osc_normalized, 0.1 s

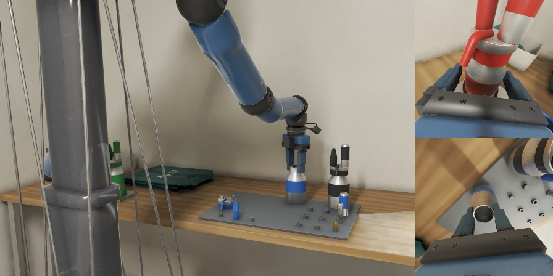R 665 -237 977, 0 1 -100, -45 -89 0, 42. L 423 716 917, 74 62 -26, 64 -77 0, 94. Base. Camera -775 -730 1338, 85 51 -16, 51 -86 -3

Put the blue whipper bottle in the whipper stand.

[0.002, 0.004, 0.028, 0.000, 0.000, 0.000, 0.37, -0.026, -0.021, 0.008, 0.000, 0.000, 0.000, -1.00, 0.000, 0.000, 0.000]
